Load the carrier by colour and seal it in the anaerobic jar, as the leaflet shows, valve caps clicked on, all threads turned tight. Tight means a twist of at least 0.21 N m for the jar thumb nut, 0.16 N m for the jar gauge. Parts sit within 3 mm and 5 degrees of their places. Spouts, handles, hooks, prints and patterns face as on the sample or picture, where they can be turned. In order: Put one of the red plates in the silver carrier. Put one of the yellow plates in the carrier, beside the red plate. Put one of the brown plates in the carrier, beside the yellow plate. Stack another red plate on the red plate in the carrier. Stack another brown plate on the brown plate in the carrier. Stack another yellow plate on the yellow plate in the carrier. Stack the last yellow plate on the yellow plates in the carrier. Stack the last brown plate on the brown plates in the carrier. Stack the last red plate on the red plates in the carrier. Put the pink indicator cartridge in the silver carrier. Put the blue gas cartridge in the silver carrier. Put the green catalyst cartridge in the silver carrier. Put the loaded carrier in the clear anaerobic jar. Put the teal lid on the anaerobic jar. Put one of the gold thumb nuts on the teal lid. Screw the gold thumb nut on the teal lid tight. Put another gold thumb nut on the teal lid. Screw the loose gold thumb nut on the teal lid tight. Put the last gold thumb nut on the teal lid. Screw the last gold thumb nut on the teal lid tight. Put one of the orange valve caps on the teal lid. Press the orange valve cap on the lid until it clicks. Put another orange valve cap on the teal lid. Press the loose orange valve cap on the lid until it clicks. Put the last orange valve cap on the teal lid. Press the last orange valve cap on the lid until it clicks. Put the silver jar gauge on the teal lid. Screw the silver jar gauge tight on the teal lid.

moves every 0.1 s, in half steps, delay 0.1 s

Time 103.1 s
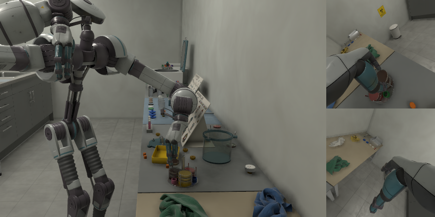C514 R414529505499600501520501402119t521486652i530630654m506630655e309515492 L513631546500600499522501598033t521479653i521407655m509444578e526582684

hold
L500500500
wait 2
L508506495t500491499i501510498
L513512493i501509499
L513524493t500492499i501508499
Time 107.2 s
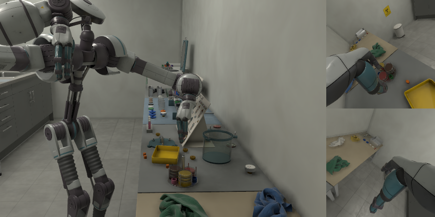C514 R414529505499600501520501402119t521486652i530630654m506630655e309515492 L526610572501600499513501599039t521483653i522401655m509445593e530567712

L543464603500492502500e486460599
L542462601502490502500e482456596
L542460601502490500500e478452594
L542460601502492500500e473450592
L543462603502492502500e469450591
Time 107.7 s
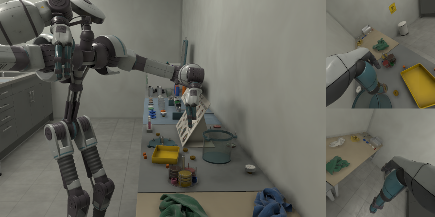C514 R414529505499600501520501402119t521486652i530630654m506630655e309515492 L536600595500600499506501600040t521483653i522401655m509445593e526558732

L542460601500490502500
L542462601500490500500t500501500i500499500
L542462601502492500500
L544460601502492502500
L542460601500490502500
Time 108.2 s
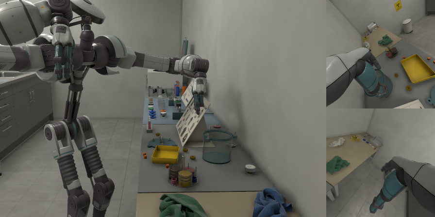C514 R414529505499600501520501402119t521486652i530630654m506630655e309515492 L548589624501600499497501600041t521484653i522400655m509445593e514542759

L542462601500490500500
L543460603502490500500
L543462603502492500500
L543466603500492500500
L545474603500490502500t500501500i500499500
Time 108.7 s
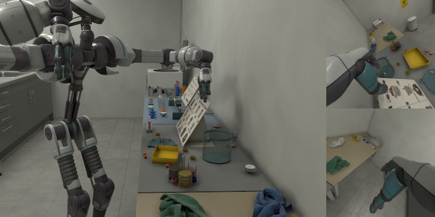C514 R414529505499600501520501402119t521486652i530630654m506630655e309515492 L559579650501600499489501599041t521484653i522400655m509445593e501527775

L545480605502490502500
L545488607502490500500
L545498607500490500500e454462532
L545508607500490500500e458470527
L545524603500490500500e464478523
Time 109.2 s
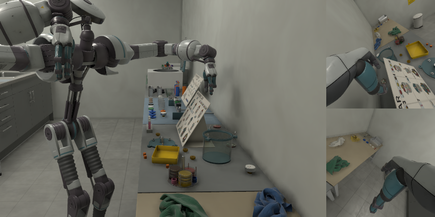C514 R414529505499600501520501402119t521486652i530630654m506630655e309515492 L570576677500600499480501598042t521485653i522399655m509445593e489516784

L542538601502490500500
L540556593502492500500
L537568587502492500500t500501500i500499500
L537572585502492500500
L535574583502492500500
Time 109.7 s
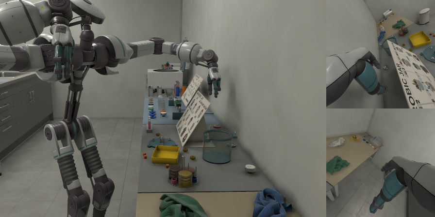C514 R414529505499600501520501402119t521486652i530630654m506630655e309515492 L581588702500600499473501596043t521485653i522399655m509445593e484513787

L533574584500492500500
L535574581500494498500
L535574583502492498500
L533576582502492500500
L530578578502492500500
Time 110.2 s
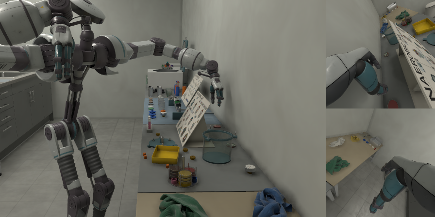C514 R414529505499600501520501402119t521486652i530630654m506630655e309515492 L590607724500600499466501594043t521486653i522398655m509445593e486516786

L528586570502494500500
L523594558502494500500
L518602547
L510600529
L507590517502498498500
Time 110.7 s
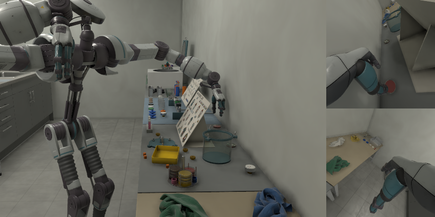C514 R414529505499600501520501402119t521486652i530630654m506630655e309515492 L596631740500600499462501593044t521486653i522398655m509445593e494525781

L507568507
L504546506
L504522502
hold
L498500498500500500500
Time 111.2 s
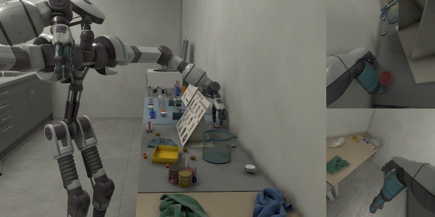C514 R414529505499600501520501402119t521486652i530630654m506630655e309515492 L597644742500600500461501592044t521486653i522398655m509445593e497530778

hold
hold
hold
hold
L498512500
L496526500
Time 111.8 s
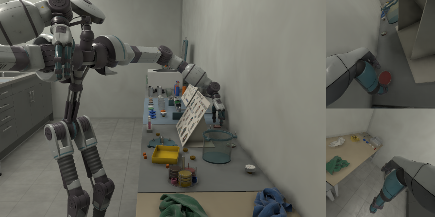C514 R414529505499600501520501402119t521486652i530630654m506630655e309515492 L597644741500600499461501592044t521486653i522398655m509445593e497530778

L496530500
L498524500
L500512502
hold
hold
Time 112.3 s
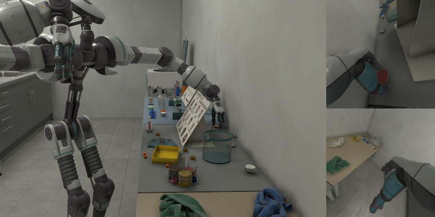C514 R414529505499600501520501402119t521486652i530630654m506630655e309515492 L596649741500600500461500592044t521486653i522398655m509445593e498532777

hold
L500500500
L500498500t500498500i500502500
Lt500495500i500505500
Lt500495500
Lt500495500i500505500
Lt500496500i500505500
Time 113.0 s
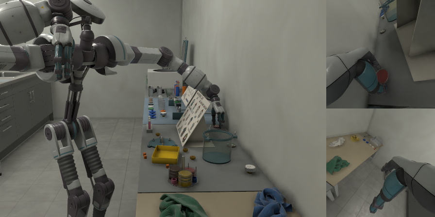C514 R414529505499600501520501402119t521486652i530630654m506630655e309515492 L596649741500600500461501592036t521481653i522403655m509445593e498532777

Lt500496500i500505500
Lt500501500i500501500
Lt500497500i500504500m500500499
Lt501493499i501507499m500501496
Lt501489499i501510499
Lm500500496
Lt500488499i501511499m500500496
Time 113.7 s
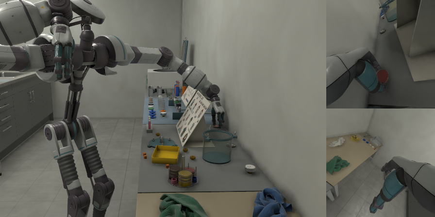C514 R414529505499600501520501402119t521486652i530630654m506630655e309515492 L596649742500600500461501592032t521479653i522407655m509446589e498532777

Lm500500496
Lm500500496
Lt501489498m500500496
L500498500
L500484500m500500496
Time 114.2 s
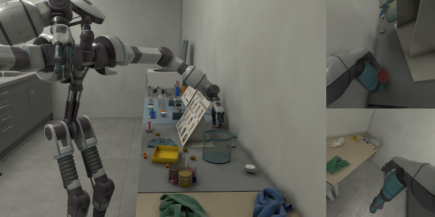C514 R414529505499600501520501402119t521486652i530630654m506630655e309515492 L596649742500600500461501592032t521478653i521407655m509446583e498532777

L498464500
L498440500
L496424496m500498498
L495412490
L492410481
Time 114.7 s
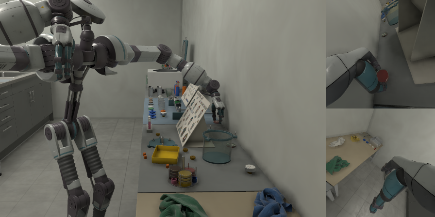C514 R414529505499600501520501402119t521486652i530630654m506630655e309515492 L596636741501600500461500592032t521478653i521407655m509445579e493524781

L491408465498498500500
L486410447498496500500e470470521
L480416429
L475422420500496500500
L473424416
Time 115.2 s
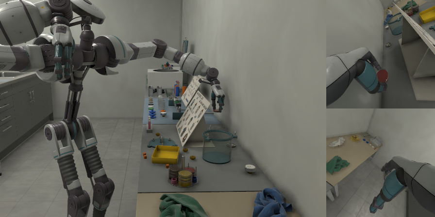C514 R414529505499600501520501402119t521486652i530630654m506630655e309515492 L592613728501600499459501591033t521478653i521407655m509444578e486516786

L471426412498496502500
L473424412498496502500
L473426412
L471424412498496500500
L471426412
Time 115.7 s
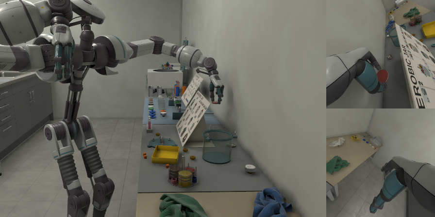C514 R414529505499600501520501402119t521486652i530630654m506630655e309515492 L585594706500600500456500590033t521478653i521407655m509444578e483511787

L471426410500496500500
L470432408500496500500
L470442402498496500500
L467456396498496500500
L465474390498496502500
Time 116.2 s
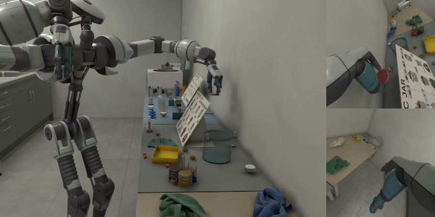C514 R414529505499600501520501402119t521486652i530630654m506630655e309515492 L577577682501600500453501588033t521478653i521407655m509444578e488513784

L465488386500494500500
L465498386500494500500
L463500387498496500500
L463502387498496500500
L463504387498496500500
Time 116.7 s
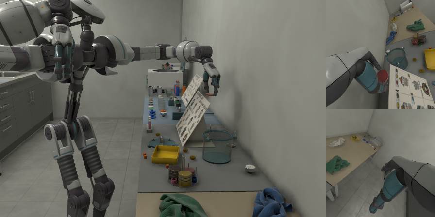C514 R414529505499600501520501402119t521486652i530630654m506630655e309515492 L568575653500600499449501586033t521478653i521407655m509444578e502529774

L465512386500496500500e564570429
L465524388500496498500
L465538392500494498500
L465550396
L468558400500496500500
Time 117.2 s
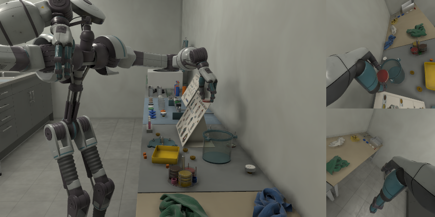C514 R414529505499600501520501402119t521486652i530630654m506630655e309515492 L558581625500600499445501583033t521478653i521407655m509444578e517547754

L468562404500496500500
L468566406500496500500
L468564406498496498500
L468566404498496498500e521558414
L468564404500496498500
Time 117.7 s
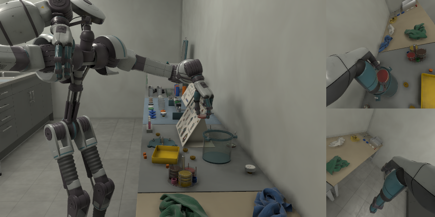C514 R414529505499600501520501402119t521486652i530630654m506630655e309515492 L550597600500600499442501581033t521478653i521407655m509444578e525564732

L468564404500496500500
L468566406500496500500
L468566406500496498500
L468564406500496498500
L468564404498496498500t502489499i501512498e493548408
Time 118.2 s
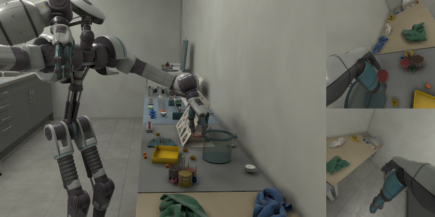C514 R414529505499600501520501402119t521486652i530630654m506630655e309515492 L542614575500600500439500579033t521478653i521407655m509444578e526579708

L470564406498496498500
L473558414498496498500
L476554426500496500500
L481540443
L487526463
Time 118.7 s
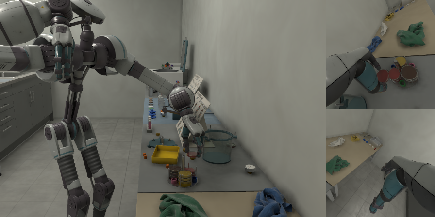C514 R414529505499600501520501402119t521486652i530630654m506630655e309515492 L535629553500600500436500577033t522479653i522407655m509444578e522589687

L495512482
hold
hold
hold
hold
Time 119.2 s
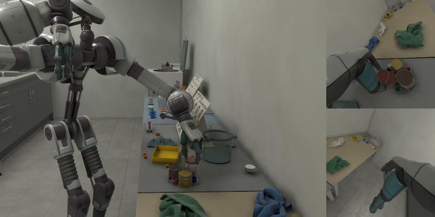C514 R414529505499600501520501402119t521486652i530630654m506630655e309515492 L534631550500600500436501577033t522479653i522407655m509444578e522590685

hold
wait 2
L494504495500498500500t500490499i501509499
L487510487t500491499
L485522485500498500500t500492499i501508499e495508486
L489528489i501507499
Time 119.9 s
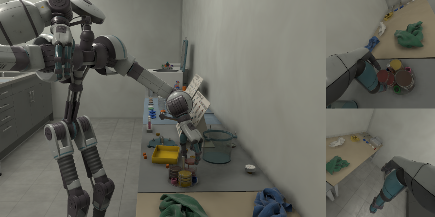C514 R414529505499600501520501402119t521486652i530630654m506630655e309515492 L533633549500600500435501576033t522479653i522407655m509444578e521592683

L496528494t501493499
L500524500
L500514502m500501501
L500506500
hold
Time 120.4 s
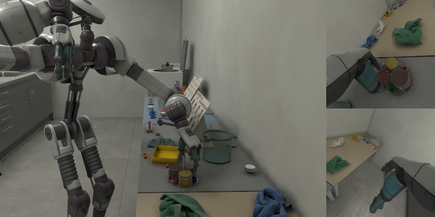C514 R414529505499600501520501402119t521486652i530630654m506630655e309515492 L532638548500600499435501576033t522479653i522407655m509444579e520593683

hold
Lt500495500i500505500
Lt500498500i500502500
Lt500501500i500499500
hold
Lt500501500i500499500
Lt500501500i500499500
Lt500503500i500497500
Lt500503500
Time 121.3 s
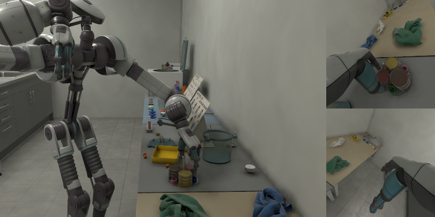C514 R414529505499600501520501402119t521486652i530630654m506630655e309515492 L532639547500600499435501576036t522481653i521405655m509445579e520594683

Lt500502500i500497500m500501504
Lm500500507
Lt500499500m500500507
Lm500500508
Lm500500506
Lm500500505
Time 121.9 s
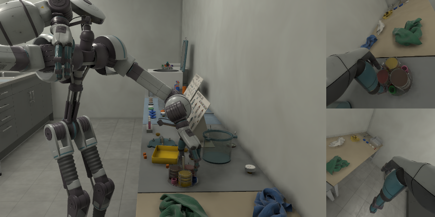C514 R414529505499600501520501402119t521486652i530630654m506630655e309515492 L532639547500600499435501576039t521483653i521401655m509446589e520594683

hold
L500498500
L500486500
L500468500
L500446500
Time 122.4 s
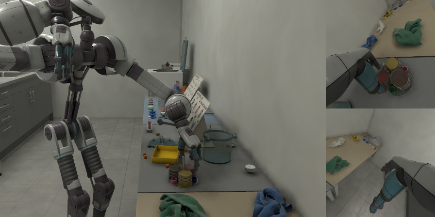C514 R414529505499600501520501402119t521486652i530630654m506630655e309515492 L532636547500600499435501576039t521483653i521401655m509445592e520593683

L500436502
L500442500e516474495
L498460500
L500478500
L500492500
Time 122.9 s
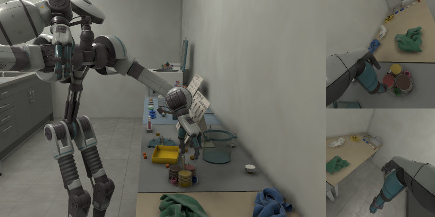C514 R414529505499600501520501402119t521486652i530630654m506630655e309515492 L532623548501600499435501576039t521483653i521401655m509445592e523588682

hold
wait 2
B500497502
B501492507
B502487512
B503481517
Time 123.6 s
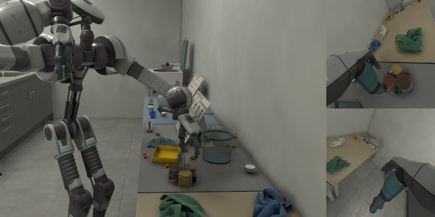C514 R415529504499600500521501402119t521486652i530630654m506630655e310515488 L532623548500600499434501575039t521483653i521401655m509445592e521588682

B503476521
B504472526
B505469529
B506466531
B506463533
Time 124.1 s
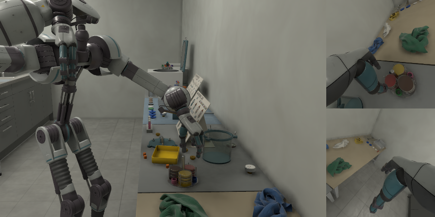C514 R421529495499600501530501405119t521486652i530630654m506630655e319515469 L534623549501600499428501569039t521483653i521401655m509445592e511588681

B506462535
B506461536
B506462535
B506463534
B506465532
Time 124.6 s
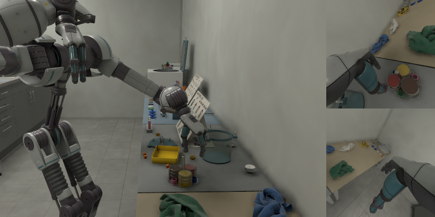C514 R432529483499600501541501409119t521486652i530630654m506630655e333515445 L537623551501600499420501560039t521483653i521401655m509445592e498588680

B505468530
B504472526
B504475522
B503480518
B502485514
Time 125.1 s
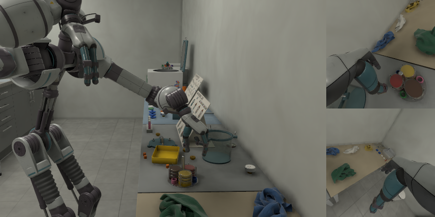C514 R441529475499600501550501413119t521486652i530630654m506630655e346515429 L539623553501600500414501552039t521483653i521401655m509445592e488588677

B501491509
hold
hold
hold
L503486508
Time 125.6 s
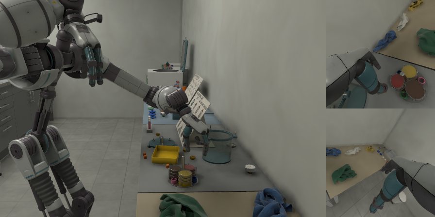C514 R443529474499600501552501414119t521486652i530630654m506630655e348515427 L539623554501600500413501550039t521483653i521401655m509445592e487588677

L505472518t500499500i500501500
L514462543
L522460570500498500500
L526456594t500499500
L525454604500496500500i500502500e485460586
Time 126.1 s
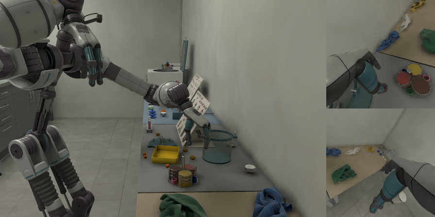C514 R443529474499600501552501414119t521486652i530630654m506630655e348515426 L543616564501600500413501549038t522482653i521402655m509445592e486583688

L523454607t500497500i500504500e481456590
L521456607500498500500t500495499i500506499m500500497e475458590
L515464609500498500500t500501500i500501500m500500501e467462591
L513470613500496500500t499500500i500500499e461460591
L507476616t500500501i500499500
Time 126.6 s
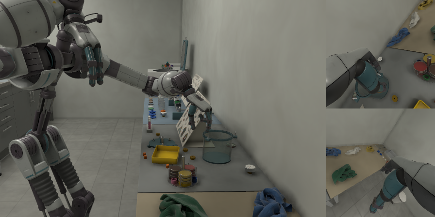C514 R443529474499600501552501414119t521486652i530630654m506630655e348515426 L548605592502600499412502547033t521479653i521406655m509446592e478572711

L504484618500496500500i500501500
L495490617t500498500
L491490617500496500500t500495499i500505500m500500497
L483490616t500499500i500501500m499500500
L477490614500496500500t500496500i500503500m500500499e425430588
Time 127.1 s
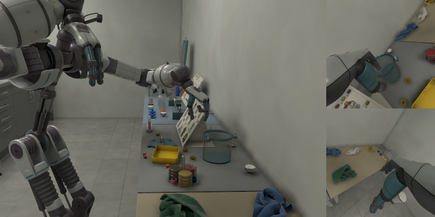C514 R443529474499600501552501415119t521486652i530630654m506630655e348515426 L547601619503600499411503545030t521477653i522407655m509445593e466564730

L471490613500496500500t500500501i500501500m500500501e421418585
L465490613500496500500t500499500i500502500
L457490610t500495499i501506499m500500498
L448492607498496500500t500497499i500501500m500500501
L442496603t500497500i500501500m500500501
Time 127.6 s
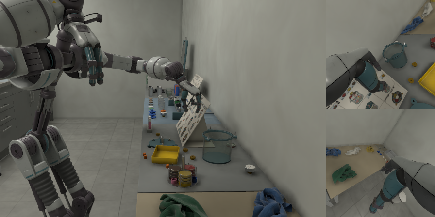C514 R443529474499600501552501414119t521486652i530630654m506630655e348515426 L538598651503600499409504542024t522473653i522412654m509446591e439537755

L438504599500496500500t500497500i500502500m500500498
L433518594t500502500i500499500m500500501
L431528588500496502500t500498500i500503500m500500499
L428538582t499500500i500500501m500500502e423402510
L426546578498498500500t500498500i500501500
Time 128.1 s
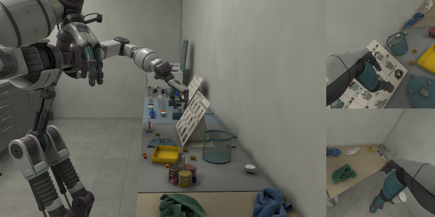C514 R443529474499600501552501414119t521486652i530630654m506630655e348515426 L523601673504600499408504539022t522472653i522412654m509446592e420511762

L422550575498498500500t500494499i500505499m500500497
L417550571500496500500t500501500i500501500m500500501
L415546567t500498500i500504500m499500500
L413546563t500501501i500499501m500500502
L413546561500498502500t500499500i500502500
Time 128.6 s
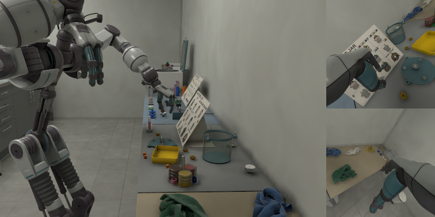C514 R443529474499600501552501414119t521486652i530630654m506630655e348515426 L501614694505600498407505537017t521469653i523416655m508446592e399493762

L410546557500496502500t500496499i500504499m500500497
L416542553t500499500i500501500m500500501
L423536544500498500500
L442526531
L461518519
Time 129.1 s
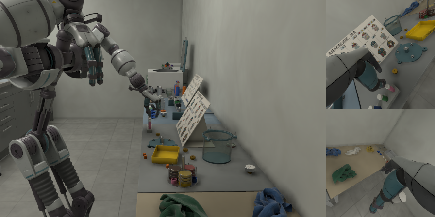C514 R443529474499600501552501414119t521486652i530630654m506630655e348515426 L479624707505600498406506535016t521467653i523417655m509446593e380495763

L483510509
L494504504
hold
hold
hold
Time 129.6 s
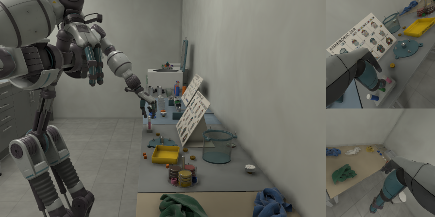C514 R443529474499600501552501414119t521486652i530630654m506630655e348515426 L476626709505600498406505535016t521468653i523417655m509446593e378495762

hold
hold
hold
L502508498
L502518496
L502524496
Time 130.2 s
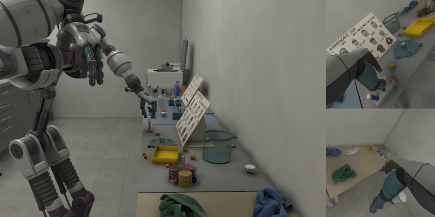C514 R443529474499600501552501414119t521486652i530630654m506630655e348515426 L476627708505600498406505535016t521468653i523417655m509446593e379497763

L500526498
L500524498
L500520498
hold
hold
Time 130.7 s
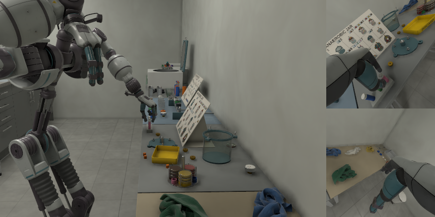C514 R443529474499600501552501414119t521486652i530630654m506630655e348515426 L476632708505600498406505535016t521468653i523417655m509446593e380502764

hold
Lt500497500i500504500
Lt500496500i501506500
Lt500496500i501506500
Lt500496500i501506500
